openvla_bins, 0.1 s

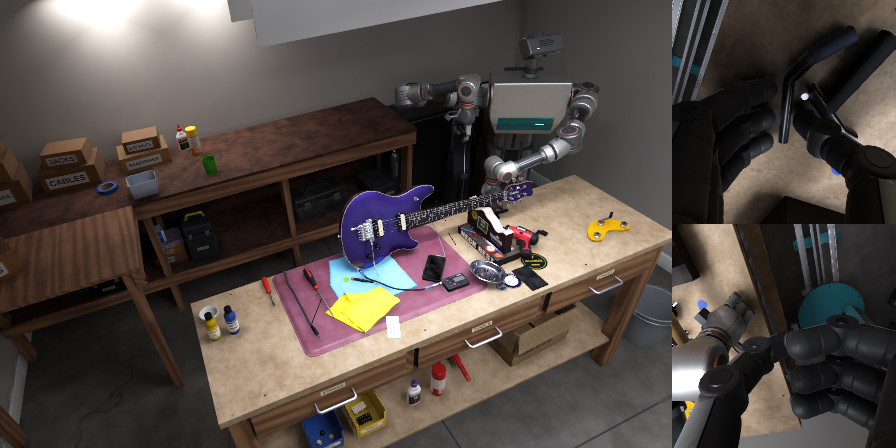R 573 -383 2073, 8 80 60, -23 -57 79, 0, tips 0 -1 145, 23 11 109, 0 11 108, -23 11 109. L 722 -67 2173, 9 81 59, 73 34 -59, 12, tips 0 16 145, 23 -14 147, 0 -14 147, -23 -14 147. Base. Camera 1331, -7 -79 -60

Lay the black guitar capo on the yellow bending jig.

128 128 128 128 128 128 0 128 128 128 128 128 128 128 128 128 128 128 128 128 128 128 128 128 128 9 128 127 128 128 130 128 128 129 128 128 129 128 128 128 128
